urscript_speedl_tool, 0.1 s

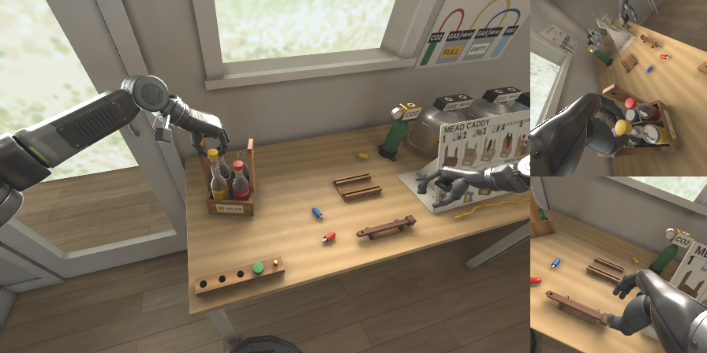R 475 506 405, -33 94 -9, -26 0 97, 36, tips 15 21 124, 24 72 125, 6 72 125, -10 40 66, -21 39 60. L -148 402 483, -6 99 16, -95 0 -32, 22, tips 15 -28 124, 24 -66 125, 6 -64 125, -10 -43 56, -22 -42 50. Base. Head -5 46. Camera 655, 0 72 69, 100 0 0

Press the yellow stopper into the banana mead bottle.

speedl(in_tool([-0.001, 0.003, -0.001, 0.00, 0.00, 0.00]), a=5) # right
rq_move(159) # right
set_thumb([0.000, 0.000, 0.000]) # right
set_index([0.000, 0.000, 0.000]) # right
set_middle([0.000, 0.000, 0.000]) # right
set_ring([0.000, 0.000, 0.000]) # right
set_little([0.000, 0.000, 0.000]) # right
speedl(in_tool([0.003, 0.002, 0.023, 0.01, 0.00, -0.04]), a=5) # left
rq_move(236) # left
set_thumb([0.000, 0.010, 0.005]) # left
set_index([-0.003, -0.009, 0.004]) # left
set_middle([0.000, 0.000, 0.000]) # left
set_ring([0.000, 0.000, 0.000]) # left
set_little([0.000, 0.000, 0.000]) # left
set_base([0.000, 0.000, 0.00])
set_head([0.00, 0.00])
